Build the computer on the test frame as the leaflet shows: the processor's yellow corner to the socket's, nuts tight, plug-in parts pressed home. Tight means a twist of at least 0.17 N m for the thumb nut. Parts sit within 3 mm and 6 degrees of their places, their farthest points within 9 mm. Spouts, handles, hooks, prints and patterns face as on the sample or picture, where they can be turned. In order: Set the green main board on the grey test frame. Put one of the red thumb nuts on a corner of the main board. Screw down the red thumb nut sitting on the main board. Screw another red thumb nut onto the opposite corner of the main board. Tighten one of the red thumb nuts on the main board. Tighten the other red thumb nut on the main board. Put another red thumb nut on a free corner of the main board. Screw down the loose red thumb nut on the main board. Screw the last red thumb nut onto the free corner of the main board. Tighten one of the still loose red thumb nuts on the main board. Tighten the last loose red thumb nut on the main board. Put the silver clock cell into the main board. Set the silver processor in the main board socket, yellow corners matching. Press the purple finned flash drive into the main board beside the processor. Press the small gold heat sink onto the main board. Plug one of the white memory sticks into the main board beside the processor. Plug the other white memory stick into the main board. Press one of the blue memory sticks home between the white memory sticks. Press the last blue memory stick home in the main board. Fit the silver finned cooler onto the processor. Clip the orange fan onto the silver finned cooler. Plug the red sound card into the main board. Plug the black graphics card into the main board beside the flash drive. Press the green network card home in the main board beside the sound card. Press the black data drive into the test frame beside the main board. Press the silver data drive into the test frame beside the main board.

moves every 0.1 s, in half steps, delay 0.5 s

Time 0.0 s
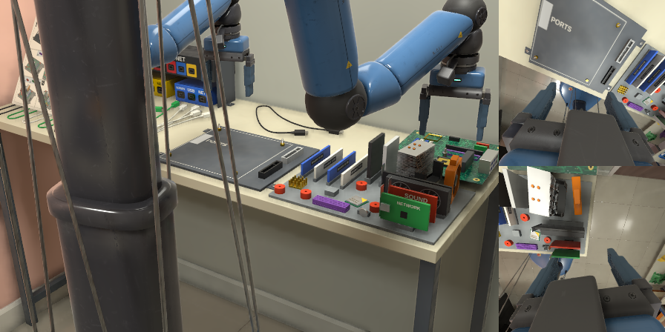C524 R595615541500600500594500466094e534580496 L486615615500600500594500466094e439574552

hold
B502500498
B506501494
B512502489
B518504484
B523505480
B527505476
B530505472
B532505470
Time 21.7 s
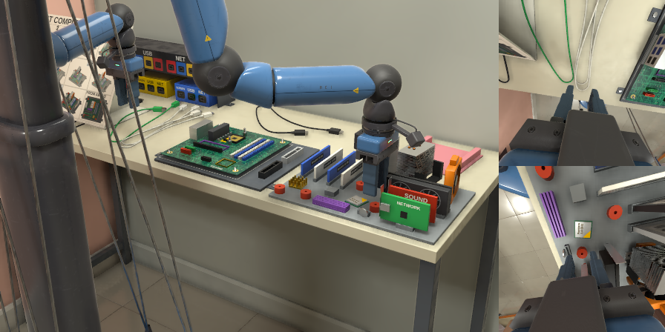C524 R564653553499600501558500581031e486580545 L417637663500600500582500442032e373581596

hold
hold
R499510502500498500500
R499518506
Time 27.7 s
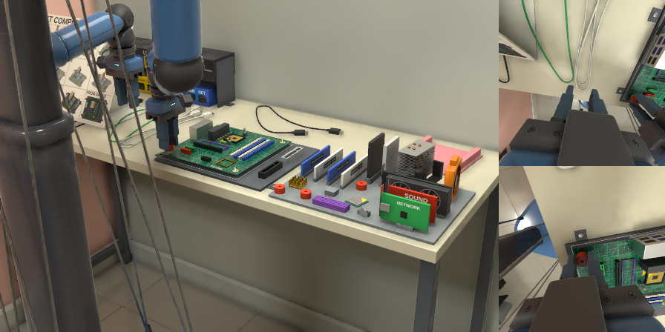C524 R446655631500600500558500582023e465581555 L416637663500600500582500442032e373581596

R500500500500500500510
R500500500500500500509
hold
hold
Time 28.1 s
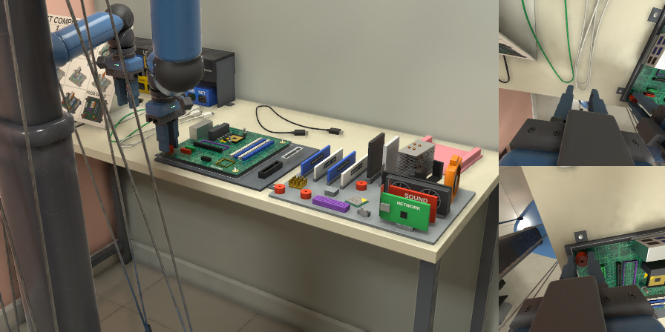C524 R446656631500600500558500582023e465581555 L416637663500600500582500442032e373581596

hold
hold
R501492498
R501476498
R511462493 L501494498500496500500
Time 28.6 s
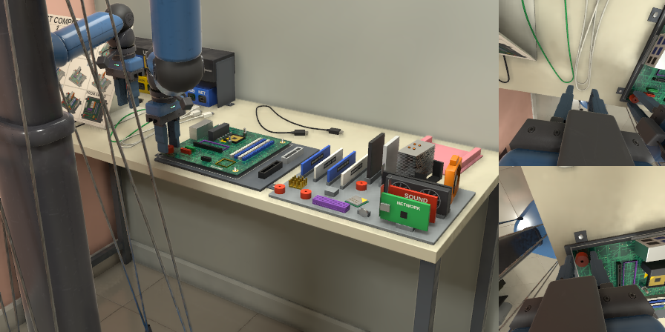C524 R446656631500600500558500582032e465581555 L416637663500600500582500442032e373581596

R529458478 L503486495500490500500
R553470456 L513490485500472500500
R577486438 L527502469500444500500
R588498428 L536510461500422500500
R587502430 L539514456500410500500
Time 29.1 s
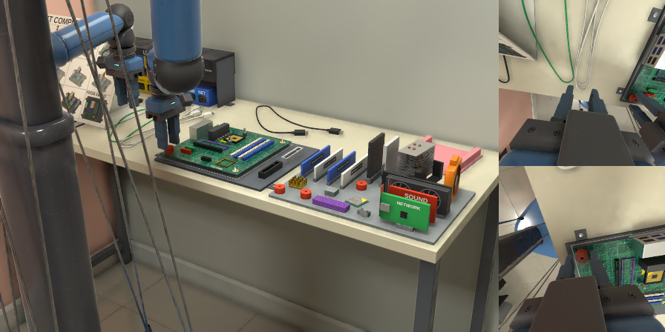C524 R447652630500600500558500582032e465582553 L416637663500600500583500444032e373581596

R585504433501498498500 L540514454500406500500
R584504435 L539514456498406499500
R584502435 L539514456499406497500
R584502435 L541514457499406497500
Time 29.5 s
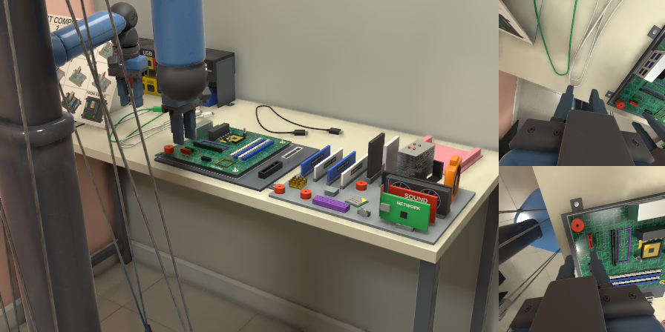C524 R462647618500600500558500582032e468582538 L422637657500600500598500479032e371581596

R585502433 L540516454498406499500
R586502432 L542514455500406500500
R587502433 L541514457500406500500
R586504434 L537518459498412499500
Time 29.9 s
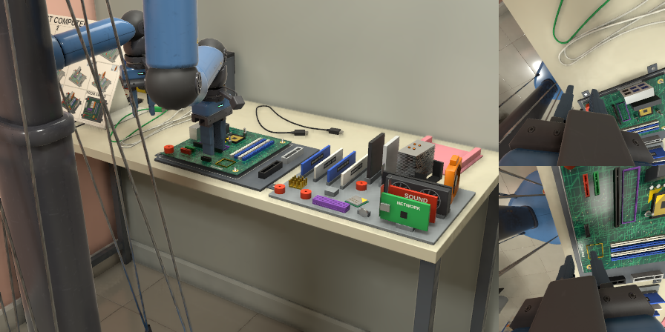C524 R481648603499600501557500582032e463580525 L431640647500600500587500549032e368581597

R580508437 L532524465498424499500
R564516449 L524530475498444499500
R541530468 L512532486498472499500
R522534485 L505526496501490498500
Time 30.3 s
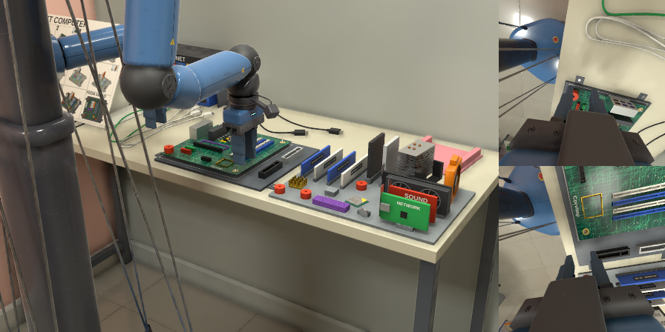C524 R500648588499600501557500582032e453579524 L440644637500600501533500594032e369581601

R510522494 L501514498
R501510498
hold
hold
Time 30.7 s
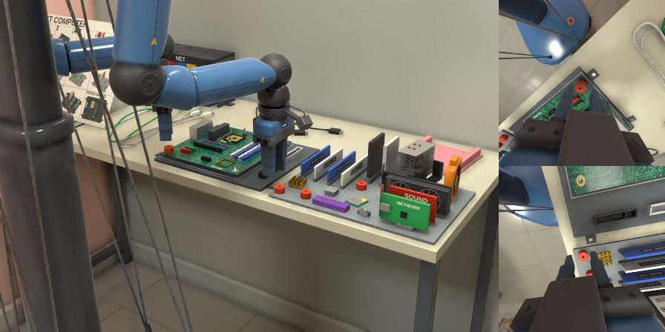C524 R513652577499600501557500582032e449579531 L445650631500600500492500600032e371582603

hold
hold
hold
R500510500 L500508500
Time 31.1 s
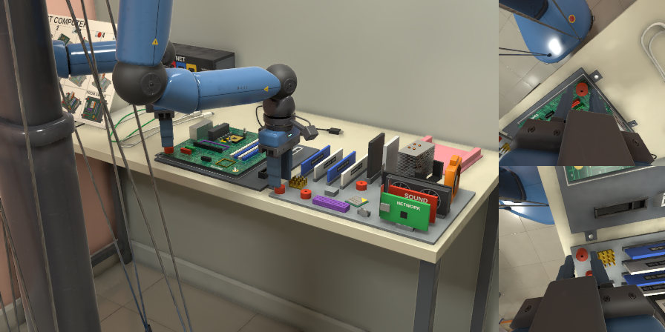C524 R514655577500600500557500582032e450579532 L445652631500600500490500600032e371582603

R500518500498500499500 L502516501499500502500
R500518500 L502518501
R502514501 L500514500
hold
L500502500
R500500500
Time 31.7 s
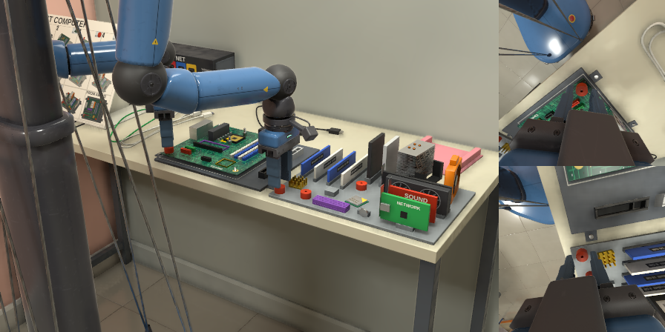C524 R514657576500600500557500582032e450580532 L445653631500600500491500600032e372582603

hold
R500500500500500500484 L500498500500500500484
hold
hold
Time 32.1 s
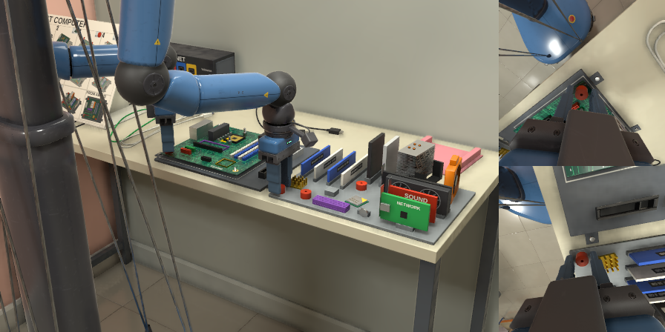C524 R514659577500600500557500582032e451580532 L446656631500600500490500600032e372582603

hold
hold
hold
R500496500 L500500500500508500500
R499484502 L498502499500550500500
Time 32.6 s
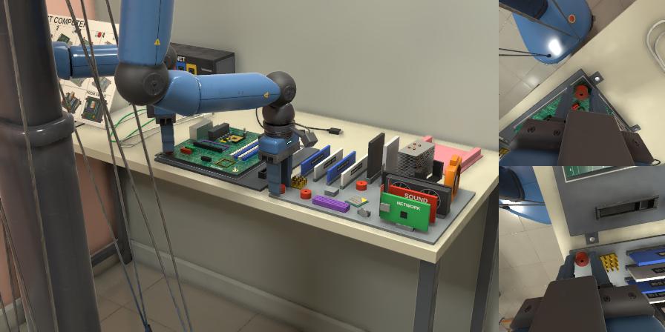C524 R514659577500600500557500582028e451580532 L446656631500600500491500600024e372582603

R499472506500498500500 L498502499500594500500
R502464524499486502500 L498502499500612500500
R505462547499472502500 L498502499500616500500
R506472577500456500500 L498502499498616499500
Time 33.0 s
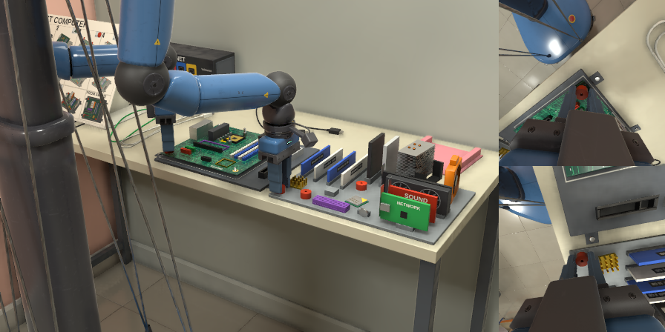C524 R514659577500600500557500582023e451580532 L446656631500600500493500600024e372582603

R507484601502444501500 L498502499498614499500
R509488613502438501500 L498502499500616500500
R509490616502436501500 L498502499500616500500
R508490615500436500500 L498502499500616500500
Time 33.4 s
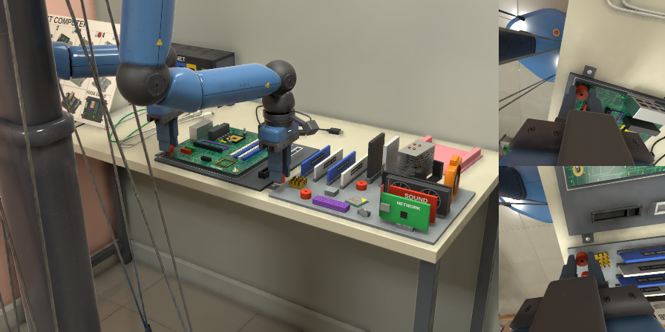C524 R515652582500600499548501588023e454580533 L446656631500600500567500575024e372582603

R508488615500436500500 L498502499500616500500
R507488612502438501500 L498502499500616500500
R507490608502440501500 L498502499500616500500
R508494595502446501500 L498502499498616499500
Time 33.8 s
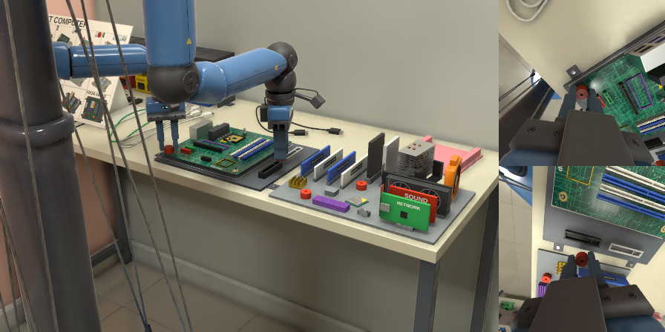C524 R517649606500600500503500600023e467582544 L446656631500600500600500496024e372582603

R506500577502456501500 L498502499498616499500
R503518548500474500500 L498502499500616500500
R501530522500488500500 L498502499500616500500
R500524507 L498502499498616499500
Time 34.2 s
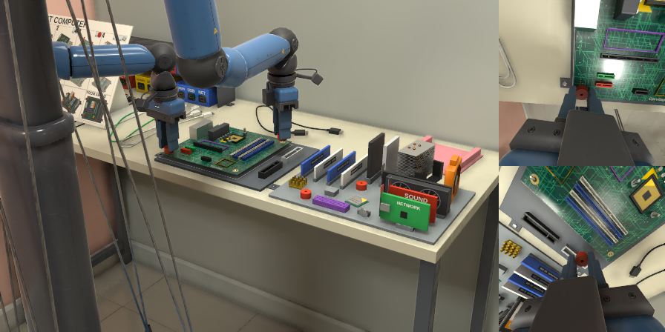C524 R518647631500600499456501590023e479579563 L446656631500600500559500419024e372582603

R502512501 L498502499500616500500
R500504500501500498500 L498502499500616500500
L498502499500616500500
L498502499500616500500
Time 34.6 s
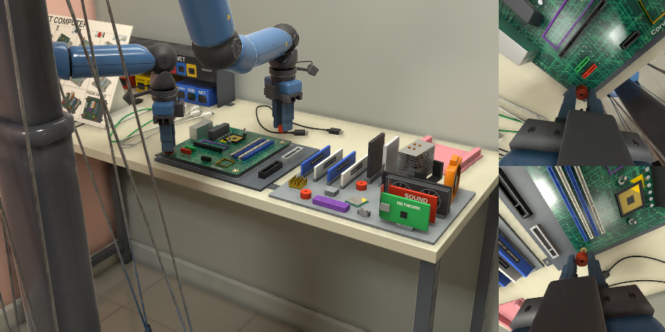C524 R519651643500600499436500577023e483575574 L446656631500600500474500403024e372582603

L498502499500616500500
L498502499500616500500
L498502499500616500500
L498502499500616500500
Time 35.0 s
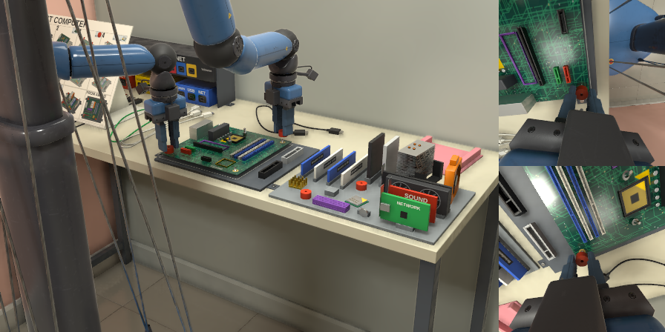C524 R519652644500600500436500577023e483575575 L446656631500600500408500460024e372582603

L498502499500606500500
L498502499500566500500
hold
hold
